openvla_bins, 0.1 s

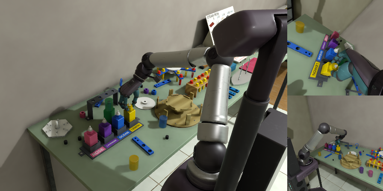R -66 52 1293, -4 83 56, -83 29 -48, 21, tips 12 28 124, 24 63 126, 6 65 125, -10 40 61, -21 40 55. Base. Camera 880, 5 -83 -56

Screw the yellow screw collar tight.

128 128 128 126 158 148 17 128 128 128 128 128 128 128 128 128 128 128 128 128 128 128 128 128 128
